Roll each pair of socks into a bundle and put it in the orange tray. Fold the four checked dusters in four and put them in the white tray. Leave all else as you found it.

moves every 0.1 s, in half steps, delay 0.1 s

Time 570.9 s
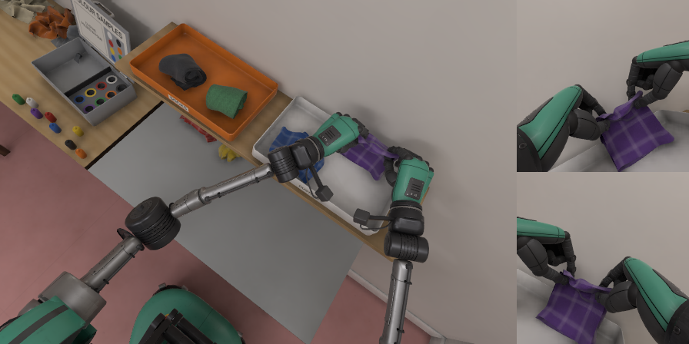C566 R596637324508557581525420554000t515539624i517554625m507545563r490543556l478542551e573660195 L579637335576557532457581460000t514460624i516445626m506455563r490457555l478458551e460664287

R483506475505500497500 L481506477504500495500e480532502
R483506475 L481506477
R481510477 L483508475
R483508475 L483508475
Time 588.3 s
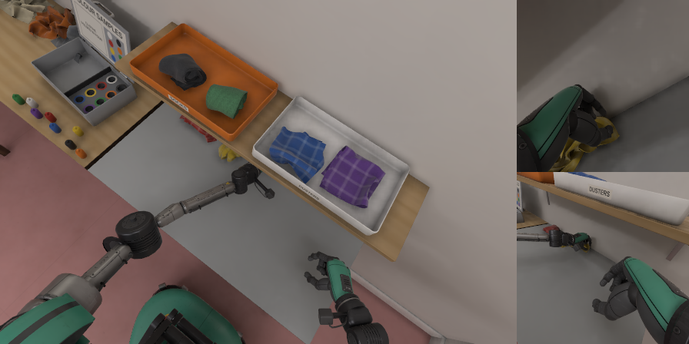C566 R559693265458588524527486595016t515525624i515568625m506543574r490540566l478539559e577668146 L543734367536584540453553430011t515472624i515435625m507457574r490460566l478461560e446687284

L500508503
L500510500
L498510501
L497510500
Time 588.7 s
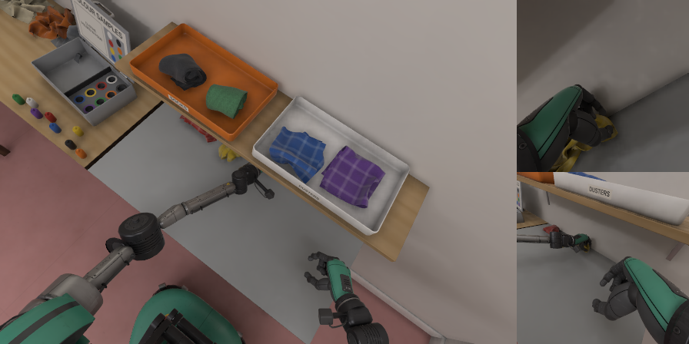C566 R559693265458588524527486595016t515525624i515568625m506543574r490540566l478539559e577668146 L543736368536584540453553430011t515472624i515435625m507457574r490460566l478461560e448687283

L499510498
L500512500
L500498500
Lt499504501
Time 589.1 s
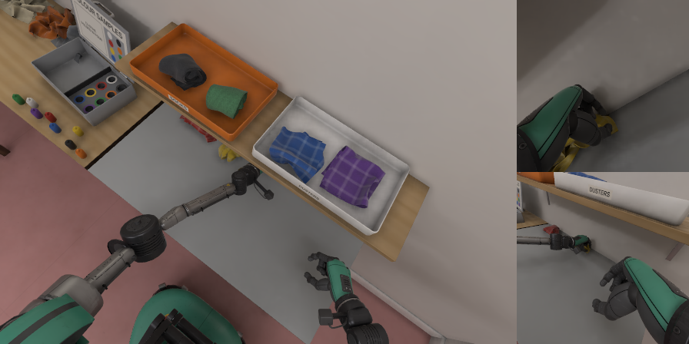C566 R559693265458588525527486595016t515525624i515568625m506543574r490540566l478539559e577668146 L543738368536584540453553430007t515468623i515435625m507457574r490460566l478461560e449687282

hold
hold
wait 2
Lt500505501i500497500
L498500497501502502500
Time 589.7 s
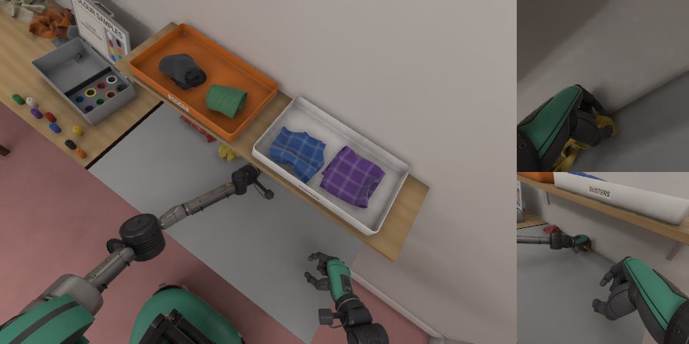C566 R559693265458588525527486595016t515525624i515568625m506543574r490540566l478539559e577668146 L543737368536584540453553430010t515471624i515435625m507457574r490460566l478461560e448687283

L495500493500502503500t500506501
L492502489t500506500
L489504484498502504500
L486504476495504506500t500506500
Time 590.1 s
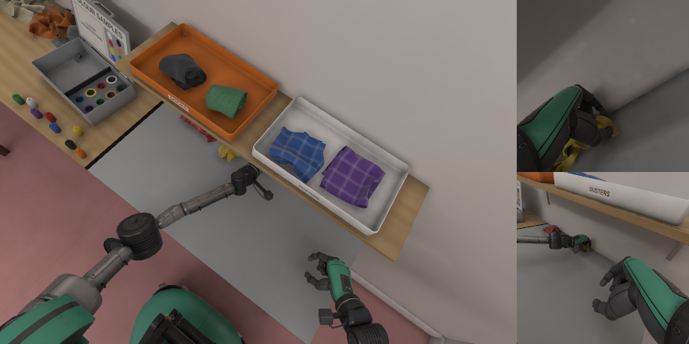C566 R559693265458588525527486595016t515525624i515568625m506543574r490540566l478539559e577668146 L542737366535585540451553430014t515473624i515432625m507457574r490460566l478461560e446688283

L483502473490504507500
L480502468489502508500t500506501
L478504462490502510500
L475504457490502510500
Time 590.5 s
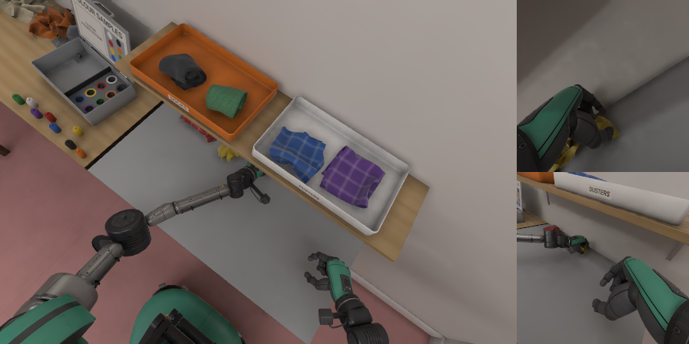C566 R559693265458588525527486595016t515525624i515568625m506543574r490540566l478539559e577668146 L539737360532589534447546429015t515475624i515432625m507457574r490460566l478461560e437689286

L472504453490504510500
L471504452490504510500
L470504450490502510500t499504501
L469504448490502510500
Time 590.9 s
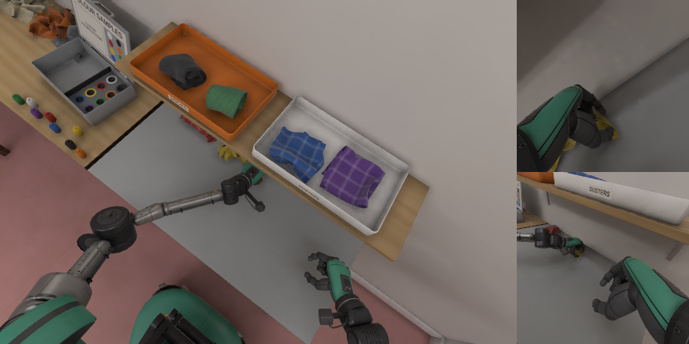C566 R559693265458587525527486595016t515525624i515568625m506543574r490540566l478539559e577668146 L533738351526593527443537427016t515475624i515432625m507457574r490460566l478461560e428690288

L470504450488504511500
L471504452488504511500t500504501
L472504453490502510500
L474504455490502510500t500503501
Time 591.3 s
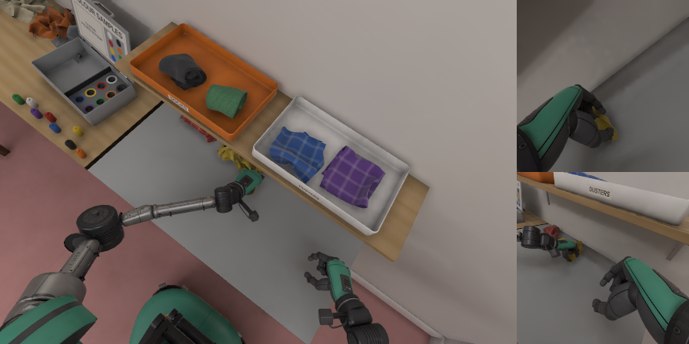C566 R559693265458588525527486595016t515525624i515568625m506543574r490540566l478539559e577668146 L527738341520596521440529426016t515476624i515432625m507457574r490460566l478461560e420690289

L476504458490504510500
L479504463490504510500
L483504468490502510500
L486504476491502511500t501502500
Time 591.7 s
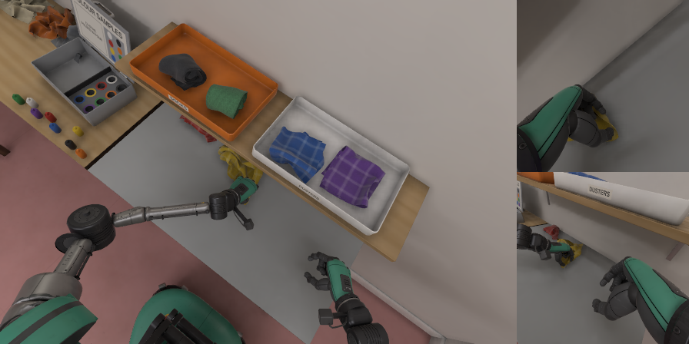C566 R559693265458588525527486595016t515525624i515568625m506543574r490540566l478539559e577668146 L520738330513598513436518425016t514476625i515432625m507457574r490460566l478461560e415690289

L489504481491504511500
L494504487490504510500
L497502492491502508500
L500500497495502506500
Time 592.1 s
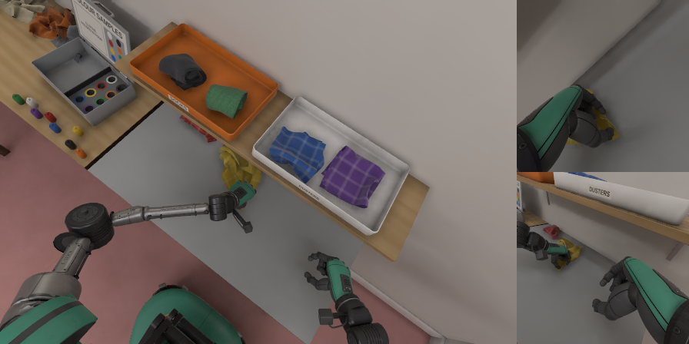C566 R559693265458588524527486595016t515525624i515568625m506543574r490540566l478539559e577668146 L518739326505600505433508426016t515476625i515432625m507457574r490460566l478461560e414689289

Lt500501500
L500500500
hold
Lt500499500
L500496500502494499500t500495499i500504499
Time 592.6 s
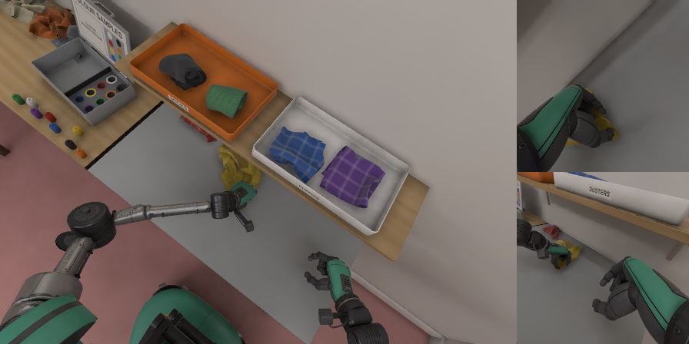C566 R559693265458588524527486595016t515525624i515568625m506543574r490540566l478539559e577668146 L518739325502600503433504426017t515476625i515432625m507457574r490460566l478461560e416688290

L497492500503486498500t501487497i502512497m500500498r500500497l501500498
L496486498505478497500t502481495i503518495m500500497
L495482496507470495500t501484495i502515495m500500497r500500497l501500497
L494484495507466495500t500493498i500506498m500500497r500500497
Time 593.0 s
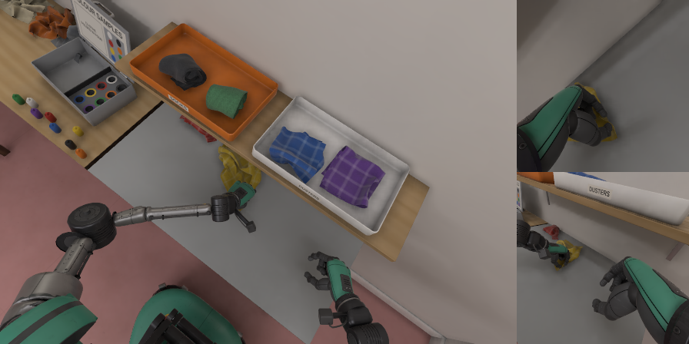C566 R559693265458588524527486595016t515525624i515568625m506543574r490540566l478539559e577668146 L517738325504600505440506420000t516464622i517443623m507457572r490460564l479461558e416689289

L494490495503464498500t499513504i498485504m500500502r500500502l500500502
L494494495500466500500t499514504r500500502l500500502
L495498496498474501500
Lm500500502r500500502l500500501
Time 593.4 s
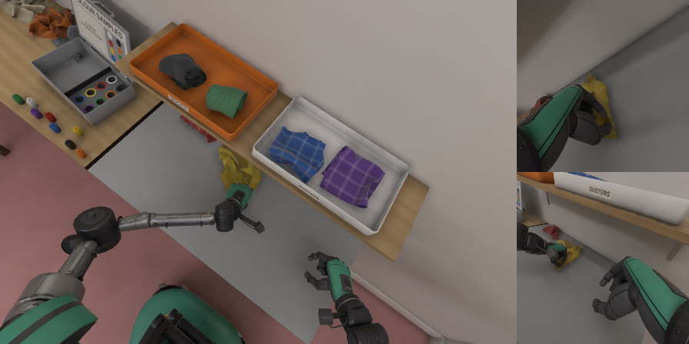C566 R559693265458588524527486595016t515525624i515568625m506543574r490540566l478539559e577668146 L516735324504600509463510408007t515469624i516437624m507457573r491460564l479461558e419692287

L499500498
hold
L500500500500500500500
L500502500
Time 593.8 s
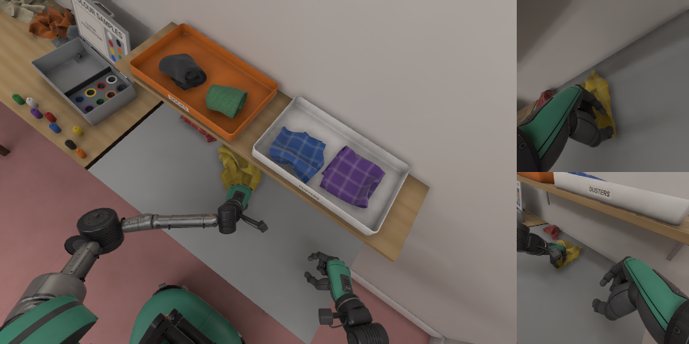C566 R559693265458588524527486595016t515525624i515568625m506543574r490540566l478539559e577668146 L515735324504600509468509406013t515473624i516433625m507457574r491460566l479461559e420692287

L500504500
L500508500
L500508500
L500508500
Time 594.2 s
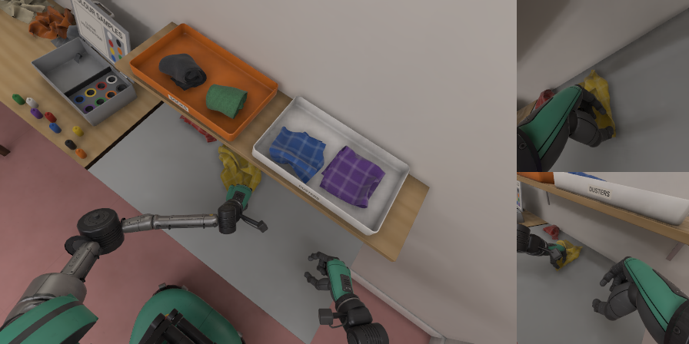C566 R559693265458588524527486595016t515525624i515568625m506543574r490540566l478539559e577668146 L515736324503600509468509406014t515474625i516433625m507457575r491460566l479461559e420693287

L500506500
L500506500
L500508500
hold
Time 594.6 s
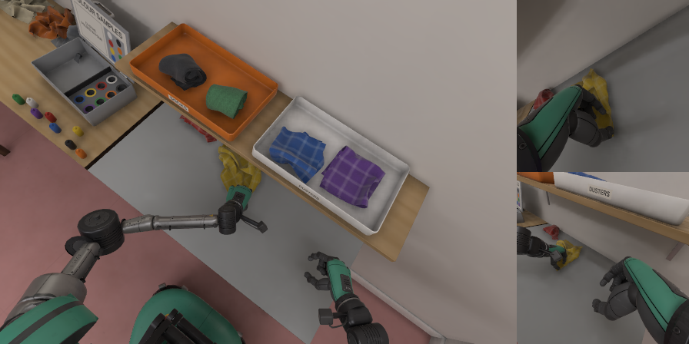C566 R559693265458588524527486595016t515525624i515568625m506543574r490540566l478539559e577668146 L516738324504600509468509406014t515474625i516433625m507457575r491460566l479461559e420693286

hold
hold
L498500501
L498504501
L500506500
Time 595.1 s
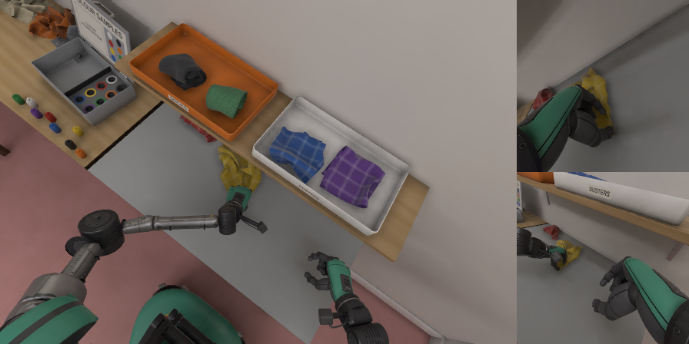C566 R559693265458588524527486595016t515525624i515568625m506543574r490540566l478539559e577668146 L515739324504600509468509406014t515474625i516433625m507457575r491460566l479461559e420693286

L500506500
L500508500
hold
hold
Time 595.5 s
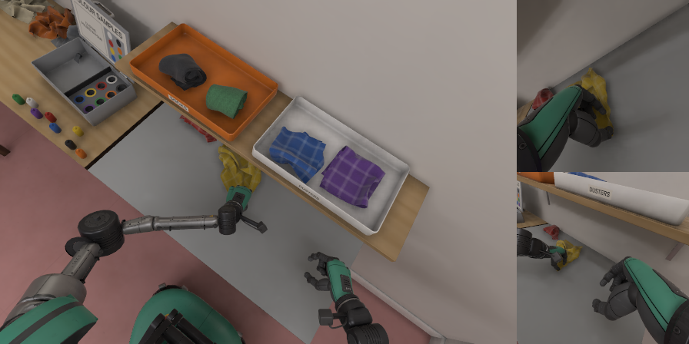C566 R559693265458588525527486595016t515525624i515568625m506543574r490540566l478539559e577668146 L516739324504600509468509406013t514473624i516433625m507457575r491460566l479461559e420694286

Lt501500500
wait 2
L498508501500494500500
L496508501501482502500
L494510502500472503500
L494510502497468502500
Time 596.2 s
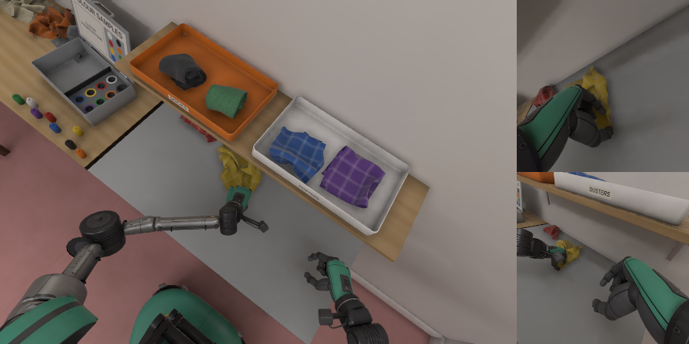C566 R559693265458588525527486595016t515525624i515568625m506543574r490540566l478539559e577668146 L515739324503600509471509405013t515473624i516433625m507457575r491460566l479461559e422694286

L494508502494470502500
L495508503494474502500t501501501
L497510502494482502500
L498508501493492500500
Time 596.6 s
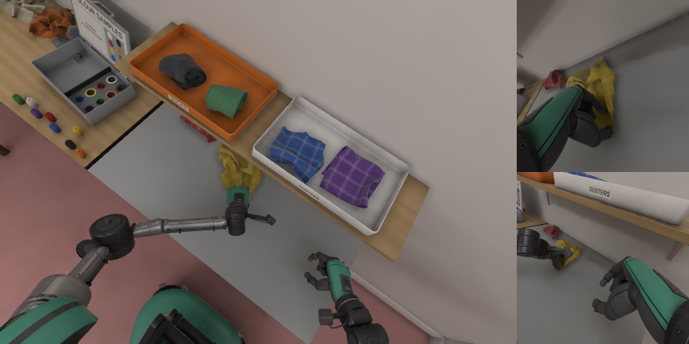C566 R559693265458588525527486595016t515525624i515568625m506543574r490540566l478539559e577668146 L514740325501600506492506400012t515472624i516433625m507457575r491460566l479461559e427695284

L499508498494498502500
hold
L498508501t502503500
L498508501500500500500
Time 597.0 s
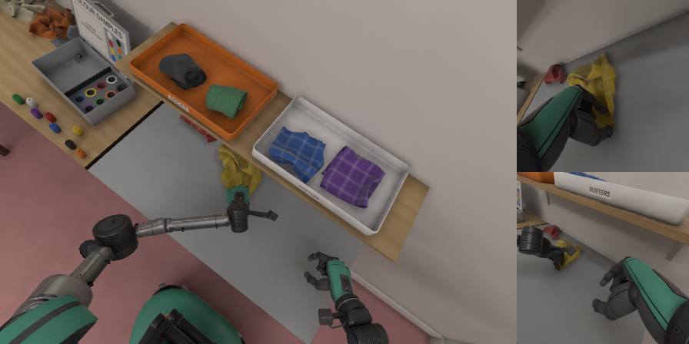C566 R559693265458588525527486595016t515525624i515568625m506543574r490540566l478539559e577668146 L514740325500600501498501400012t515472624i516433625m507457575r491460566l479461559e429695284

hold
Li499500500
Lt502502501
hold
hold
L499508498t502503501i500500501
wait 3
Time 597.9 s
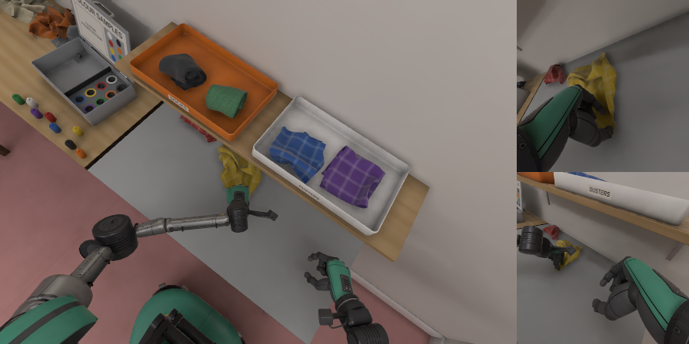C566 R559693265458588525527486595016t515525624i515568625m506543574r490540566l478539559e577668146 L514740325500600502498502400013t515473624i515433626m507457575r491460566l479461559e429695284

Li500499500
hold
hold
hold
hold
Li500499499
hold
Lt501503501
hold
Li500500501
hold
hold
Lt500503500
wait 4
Li499501499
hold
hold
hold
Li500499501
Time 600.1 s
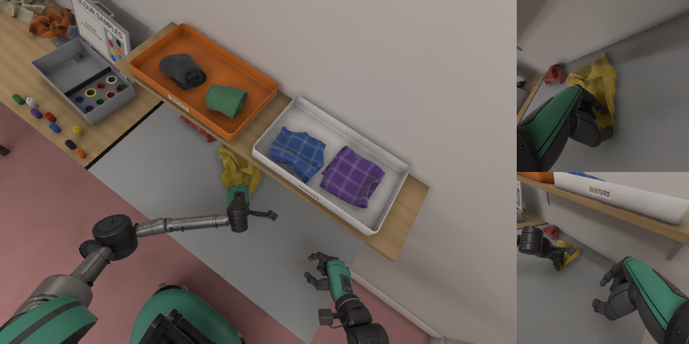C566 R559693265458588525527486595016t515525624i515568625m506543574r490540566l478539559e577668146 L514740325500600501498501400013t515473624i515434625m507457575r491460566l479461559e429695284

hold
hold
hold
L499510498
hold
hold
L499508498i500499500
hold
Lt500503501
L499510498
Li500499500
L499508498
hold
hold
hold
L499510498
hold
L499508498
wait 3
L499510498
hold
hold
L499508498
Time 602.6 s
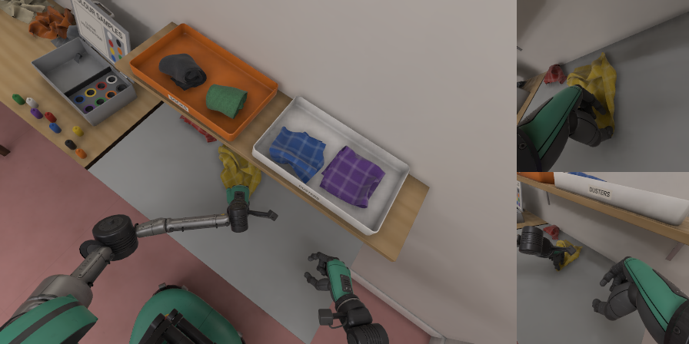C566 R559693265458588525527486595016t515525624i515568625m506543574r490540566l478539559e577668146 L514740325500600501498501400013t515473624i515433625m507457575r491460566l479461559e429695284

Lt501504501
Li499500500
hold
hold
L499510498
hold
hold
L499508498
hold
hold
L500500500t501504500
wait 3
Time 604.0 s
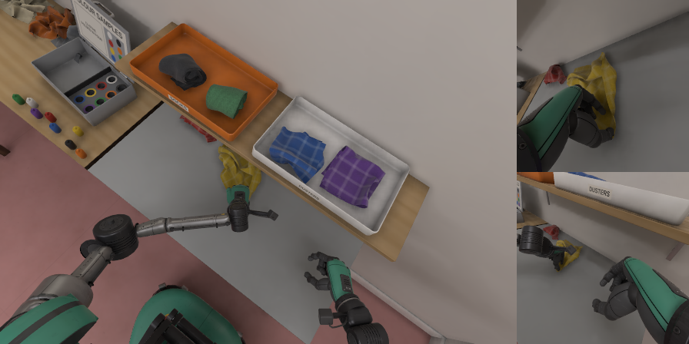C566 R559693265458588524527486595016t515525624i515568625m506543574r490540566l478539559e577668146 L514740325500600501498501400016t515476625i515433625m507457575r491460566l479461559e429695284

Lt501500500
Lt500502500i500498500
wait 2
Lt500501500
hold
Lt500500501
hold
Lt500499500
hold
L500502500t499493499i500505500
Lt499494500
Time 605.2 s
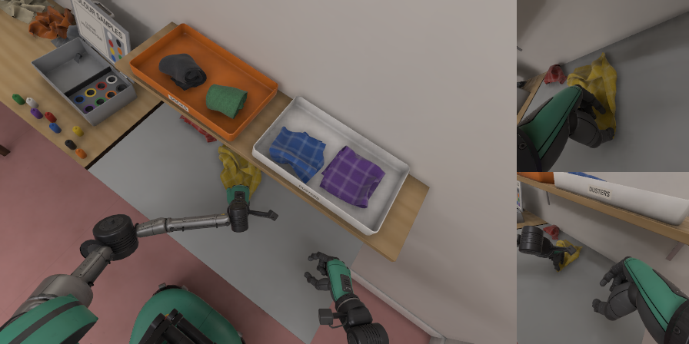C566 R559693265458588524527486595016t515525624i515568625m506543574r490540566l478539559e577668146 L514740325500600501498501400017t515476625i515431625m507457575r491460566l479461559e429695284

L500504500t500495500i501505500
L500506500t501496500i501505500
Lt501495500i501505500
L498508501i500505500
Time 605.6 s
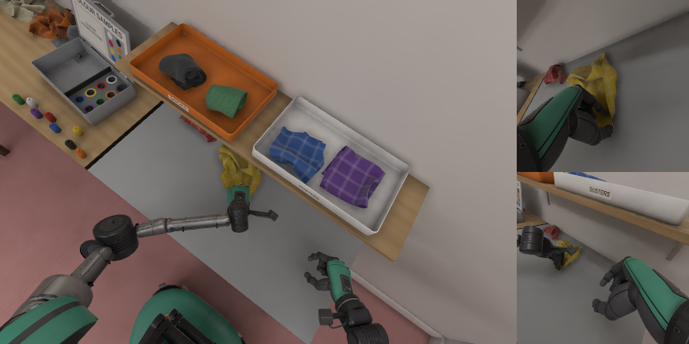C566 R559693265458588525527486595016t515525624i515568625m506543574r490540566l478539559e577668146 L514740325500600502498502400008t515470625i516438626m507457575r491460566l479461559e429695284

Lt500495500i500505500
Lt500495500i500505500
Lt500495500i501506500
Lt500495500i501506500
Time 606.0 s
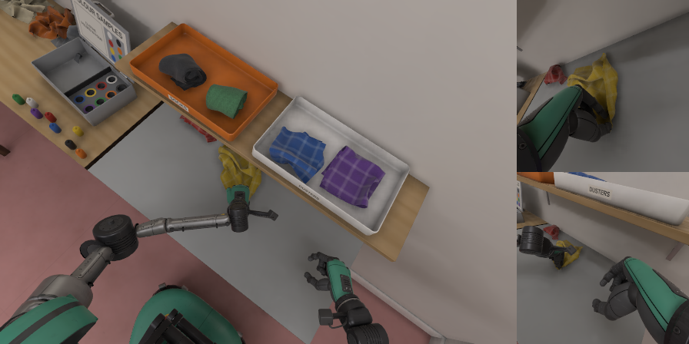C566 R559693265458588525527486595016t515525624i515568625m506543574r490540566l478539559e577668146 L514740325500600502498502400000t515464625i516443626m507457575r491460566l479461559e429695284

Lt500495500i501506499
Lt500495499i501507498
Lt500494499i501506498
Lt500494500
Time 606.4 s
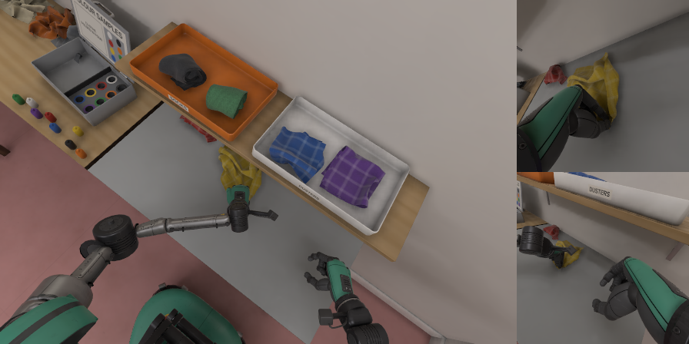C566 R559693265458588525527486595016t515525624i515568625m506543574r490540566l478539559e577668146 L514740325500600502498502400000t515459625i517449625m507457575r491460566l479461559e429695284

hold
Lt501494499
hold
hold
Lt501489497
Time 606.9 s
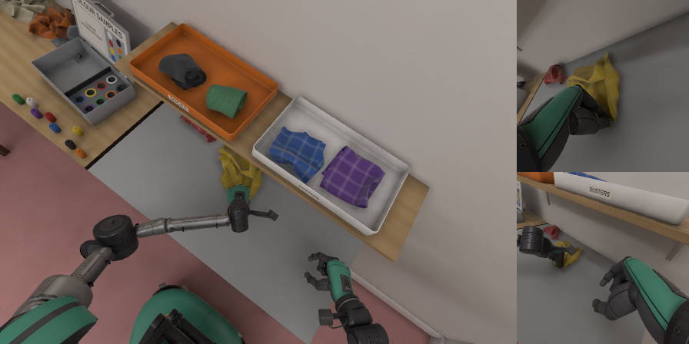C566 R559693265458588525527486595016t515525624i515568625m506543574r490540566l478539559e577668146 L514740325500600502498502400000t514458626i517447626m507457575r491460566l479461559e429695284

L498508501t503479493i503516494m500500497r499500497l500500498
Lt504469487i505526487
Lt504467485i504530484m500500497r500500497l501500497
Lm500500497r500500497
Li504528485m500500497l501499498
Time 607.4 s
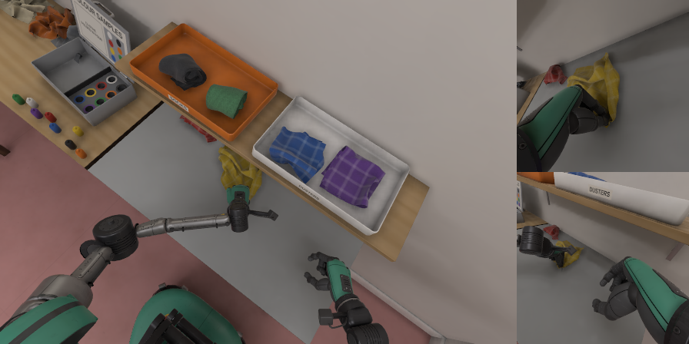C566 R559693265458588525527486595016t515525624i515568625m506543574r490540566l478539559e577668146 L514740325500600502498502400000t512454625i519448626m507456572r490460564l479461558e429695284

Lm500500497r500500497l500500498
L499508498m500500497r500500497l500500498
Lm500500497l500500498
Lt510473487i504522487m500500497r500499497l500499498
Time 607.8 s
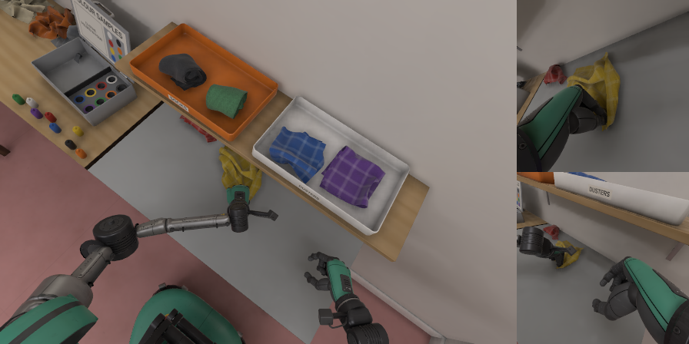C566 R559693265458588525527486595016t515525624i515568625m506543574r490540566l478539559e577668146 L514740325500600502498502400000t508451623i518453624m506454570r490460561l479460555e429696284

Li504521488l500499498
L498506501m500500497l500499498
Lm500500497r500499499
Ll500499499
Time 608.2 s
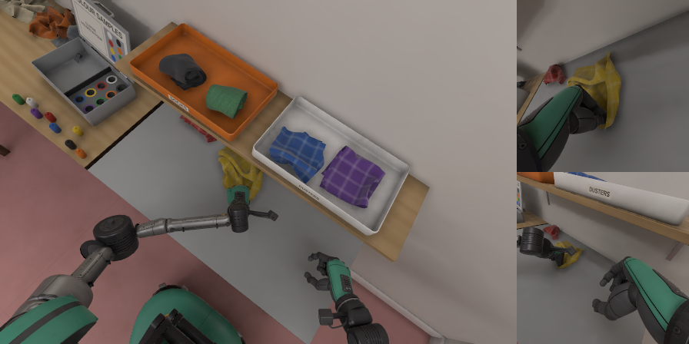C566 R559693265458588525527486595016t515525624i515568625m506543574r490540566l478539559e577668146 L514740325500600502498502400000t508449622i518455623m506453569r490459557l478459552e429696284

Lr500499499
Lr499499499
L499504498r499499499
L499496496r500499499
L498486494500502500500
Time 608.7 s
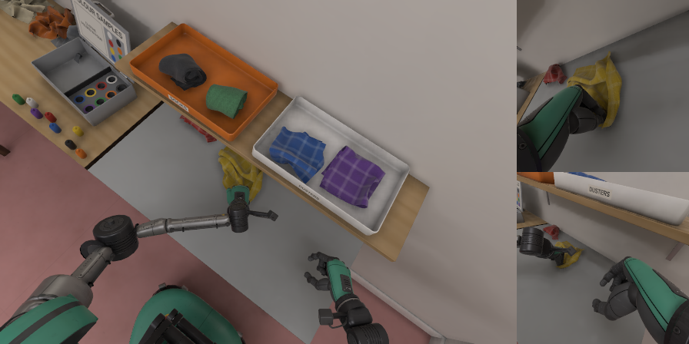C566 R559693265458588525527486595016t515525624i515568625m506543574r490540566l478539559e577668146 L514740325500600502498502400000t508447622i518456623m506452568r490458556l478458551e429696284

L497478492t510477489r500499500
L497476492500502500500m500501498
L499476491500504500500
L499478491500504500500
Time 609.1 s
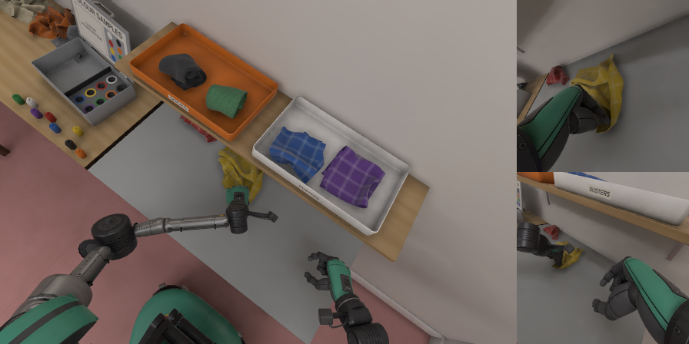C566 R559693265458588525527486595016t515525624i515568625m506543574r490540566l478539559e577668146 L514736323500600502496502400000t508447622i518457622m506451568r490457556l478458551e428695284

L501486494
hold
hold
L499500498t507509503i498491504m500502499r500501501l501501501
Lt507510503m500504501r500502505l501502504
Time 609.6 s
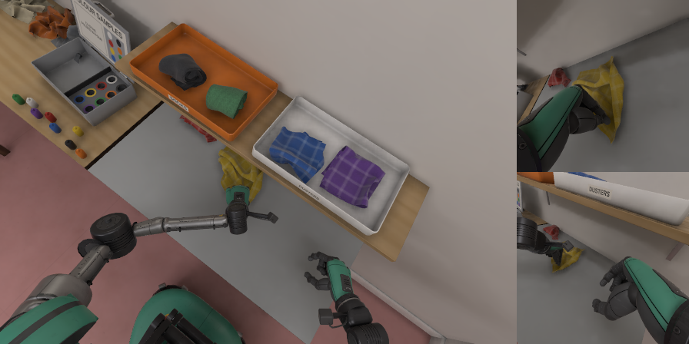C566 R559693265458588524527486595016t515525624i515568625m506543574r490540566l478539559e577668146 L514734322500600502495502400000t508447622i518457622m506451568r490457556l478458551e428695285

Lm501505502r500502507l501502506
L500500500t510485493i503514493m501503501r500501504l500501503
Lt508489495i502510495m500500497r500499497l500499498
Lt507496498i501502499m500500497r500500497l501499498
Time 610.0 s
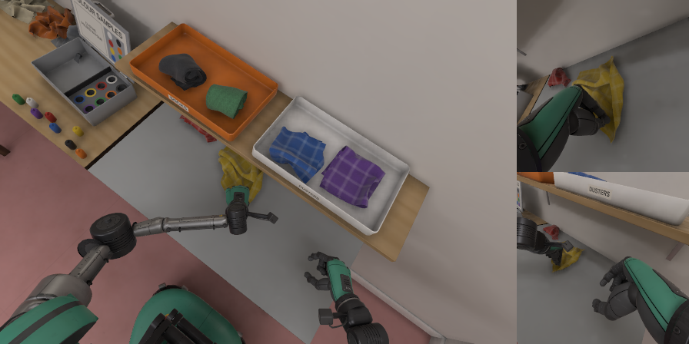C566 R559693265458588524527486595016t515525624i515568625m506543574r490540566l478539559e577668146 L514734322500600502495502400000t507451622i518456623m507456569r490459562l479461556e427695285

Lt506503501i500494502m500500498r500500498l500500498
L497500500t506505502i500492503
L493502497t506514503i500484504m500500502r500500502l500500502
L491502497t505522503i499477504r500501505l501502503
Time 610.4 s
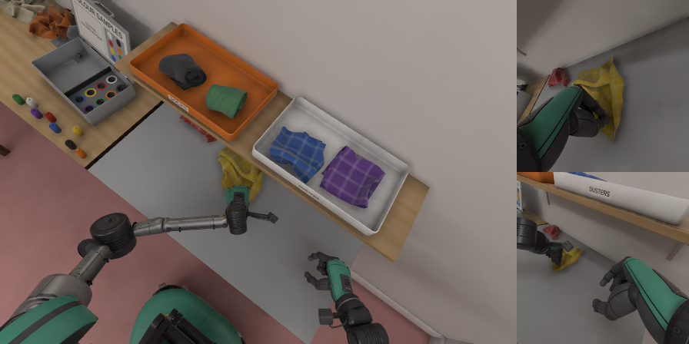C566 R559693265458588524527486595016t515525624i515568625m506543574r490540566l478539559e577668146 L514734322500600502495502400000t508451621i519457622m506455567r490459559l478460553e427695285

L489502498t504524502i498475503m500501507r500501503l501501505
L490504500t502516501r500500502
L492506499t501507500r500500502l500499503
L493504497i499499500
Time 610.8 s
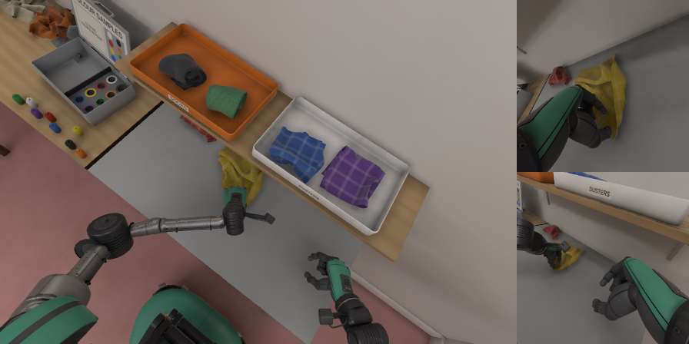C566 R559693265458588524527486595016t515525624i515568625m506543574r490540566l478539559e577668146 L511735322500600502495502400015t512474624i517432626m506457573r490460563l479461558e425695284

L493504497t501500500r500500502l500500501
L493504497r500500502
L493506497i499500500
L493508497t502500501
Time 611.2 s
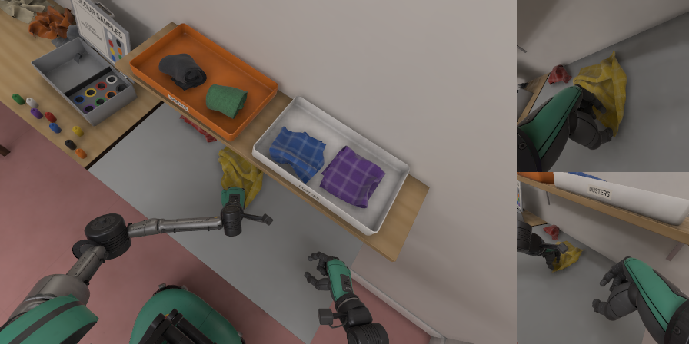C566 R559693265458588524527486595016t515525624i515568625m506543574r490540566l478539559e577668146 L510736321500600502495502400017t513476624i516430626m506457574r490460565l479461560e424696284

L496508498
L499506498
hold
hold
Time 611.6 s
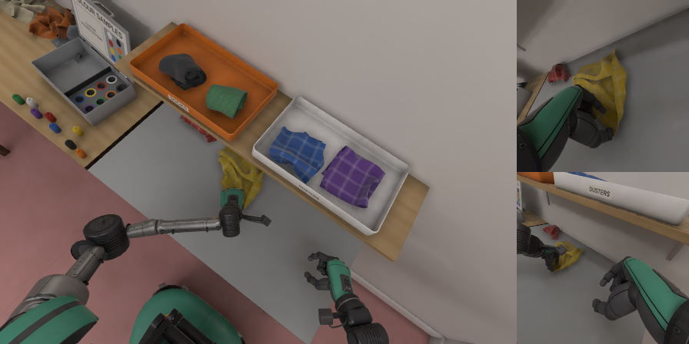C566 R559693265458588524527486595016t515525624i515568625m506543574r490540566l478539559e577668146 L509737321500600502495502400017t515476625i516430626m506457574r490460566l479461560e423696284

hold
L499502498
L499506498
L500508500
L500508500
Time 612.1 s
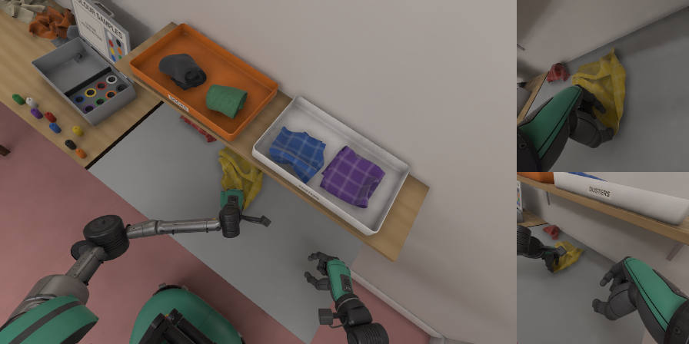C566 R559693265458588524527486595016t515525624i515568625m506543574r490540566l478539559e577668146 L509738321500600502495502400017t515476625i516430626m506457574r490460566l479461560e423697284

L500508500
L500508500
L500508500
L500500500
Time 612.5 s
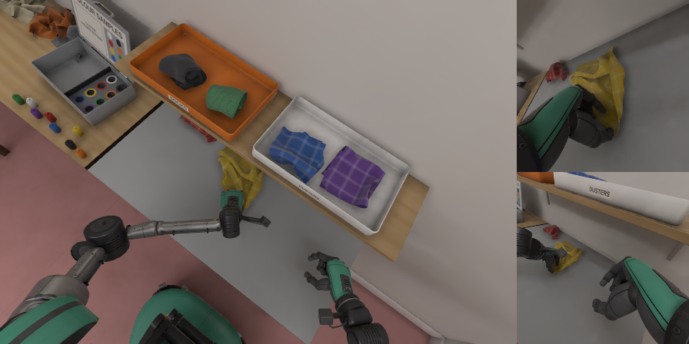C566 R559693265458588525527486595016t515525624i515568625m506543574r490540566l478539559e577668146 L509740321500600502495502400018t515476625i516430626m506457574r490460566l479461560e423697283

Li499501499
hold
hold
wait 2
L498500501
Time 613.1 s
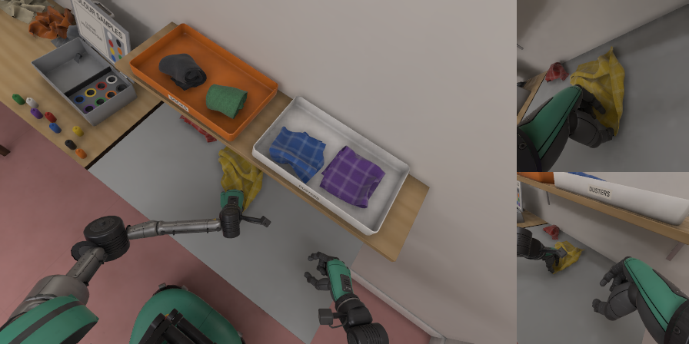C566 R559693265458588524527486595016t515525624i515568625m506543574r490540566l478539559e577668146 L509740321500600501495501400017t515476625i515431625m506457574r490460566l479461560e423697283

L498504501
Lt499499499
L499506498
L500508500502500499500
Lt499500500i500499500
L498508501t501496500i501504500r500500499
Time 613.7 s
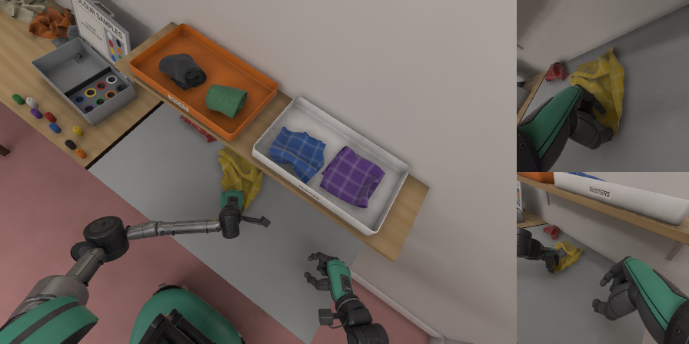C566 R559693265458588525527486595016t515525624i515568625m506543574r490540566l478539559e577668146 L509740321500600502495502400017t514476624i515431625m506456574r490460566l479461560e423697283

Lt502490498i502509498m500500497r500500497l500500498
Lt502484496i502515496l501500497
Lt501489497i501510497m500500497r500500497
Lt500498500i500502500m500500497r500500497l501499497
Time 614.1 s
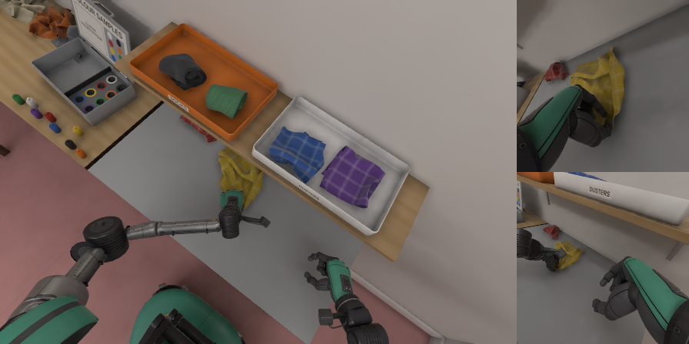C566 R559693265458588525527486595016t515525624i515568625m506543574r490540566l478539559e577668146 L509740321501600502495502400000t516464621i517443622m507456571r490460563l479461557e422697283

Lt499504502i499496502m500500497r500500497
Lt499506503i499495502m500500497r500500497l500500498
Lm500500497r500499498l500500498
Lt500504502l500499499
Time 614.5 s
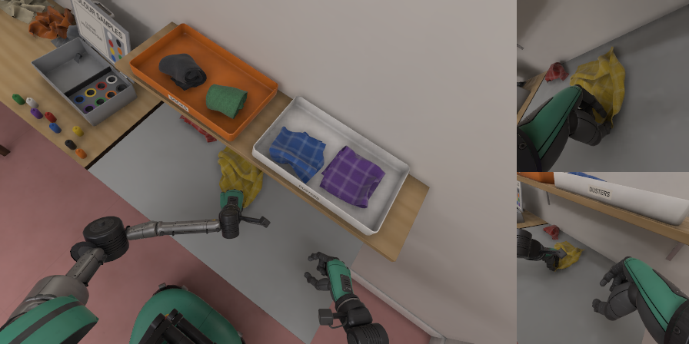C566 R559693265458588525527486595016t515525624i515568625m506543574r490540566l478539559e577668146 L509740321501600502495502400001t515464622i516441623m507456568r491460560l479460555e422697283

L499506498i499498501m500500501r499499500l500499500
Lt500504501i499498501r499500502l500500502
Lt500500501i500503500m500500503
Lt501490497i502512496m500500501
Lt502481493i504521492m500499499r500499499l500500499
Lt503479491i504521491m500500497r500499497l500499498
